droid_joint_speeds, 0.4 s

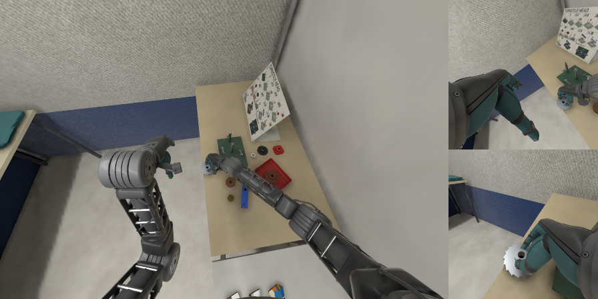R joints 24 12 -49 71 29 -34 37, 540 41 32, -9 47 -88, 98 18 0, 14, tips 15 24 124, 15 63 125, 6 44 68, -10 40 59. L joints 17 -7 -15 134 -13 -116 7, 450 140 379, 0 0 -100, -100 0 0, 96, tips 15 12 123, 21 -106 124, 4 -106 125, -13 -107 122. Torso joints 552. Base. Head -9 63. Camera 222 -9 846, 45 -7 -89, -15 -99 0

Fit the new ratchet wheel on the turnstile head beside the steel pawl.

[0.04, 0.19, 0.12, 0.57, 0.05, -0.48, 0.10, 1.00, 0.000, 0.000, 0.000, 0.000, 0.001, 0.002, 0.000, 0.000, -0.007, 0.000, 0.002, -0.004, 0.00, 0.00, 0.00, 0.00, 0.00, 0.00, 0.00, 0.00, 0.000, 0.000, 0.000, 0.000, 0.000, 0.000, 0.000, 0.000, 0.000, 0.000, 0.000, 0.000, 0.000, 0.000, 0.000, 0.000, 0.00, 0.00]
